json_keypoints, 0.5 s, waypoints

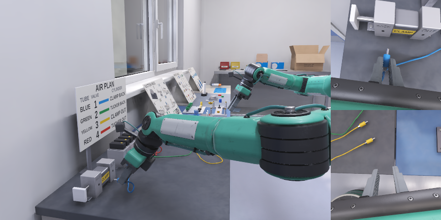R 536 -370 161, 49 13 -86, 25 -97 0, 28. L 799 293 62, 55 -1 -83, -2 -100 0, 13. Camera 451 945 430, 30 -93 -21, -95 -31 -1
{"right": {"points": [477.6, -385.6, 264.9, 530.3, -347.3, 161.3, 542.4, -393.5, 161.4]}, "left": {"points": [732.6, 294.7, 161.7, 798.3, 277.0, 61.5, 799.0, 309.6, 61.5]}}

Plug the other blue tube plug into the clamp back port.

{"right": {"points": [477.9, -385.7, 264.7, 530.6, -347.3, 161.1, 542.7, -393.4, 161.2]}, "left": {"points": [761.7, 300.0, 147.9, 828.7, 295.5, 47.9, 827.1, 315.5, 48.0]}}
